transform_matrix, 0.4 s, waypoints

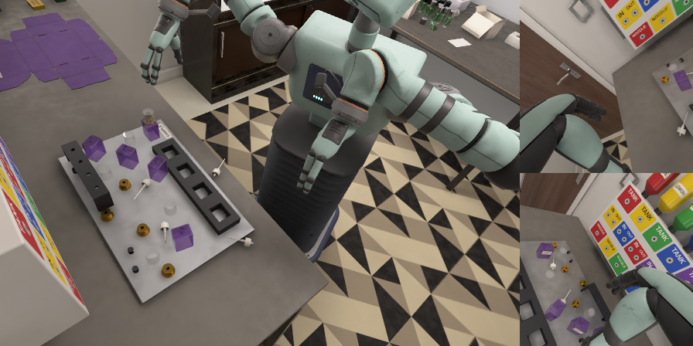R 410 -340 317, -1 0 -100, 100 0 -1, 81, tips 13 -10 103, 18 89 104, 3 90 105. L 469 67 307, -1 0 -100, -100 0 1, 81, tips 13 10 103, 18 -89 104, 3 -90 105. Base. Camera 908 120 784, -60 -22 -77, -49 86 14
right matrix: 0.001 1.000 -0.008 0.410 1.000 -0.001 -0.002 -0.340 -0.002 -0.008 -1.000 0.317; gripper: 0.081; thumb: 0.013 -0.010 0.103; index: 0.018 0.089 0.104; middle: 0.003 0.090 0.105
left matrix: 0.001 -1.000 -0.009 0.469 -1.000 -0.001 -0.004 0.067 0.004 0.009 -1.000 0.307; gripper: 0.081; thumb: 0.013 0.010 0.103; index: 0.018 -0.089 0.104; middle: 0.003 -0.090 0.105
base: 0.000 0.000 0.000

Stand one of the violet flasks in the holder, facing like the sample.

right matrix: 0.001 1.000 0.000 0.402 1.000 -0.001 0.003 -0.348 0.003 0.000 -1.000 0.317
left matrix: 0.001 -1.000 -0.001 0.461 -1.000 -0.001 0.002 0.060 -0.002 0.001 -1.000 0.311
base: 0.003 0.002 -0.001
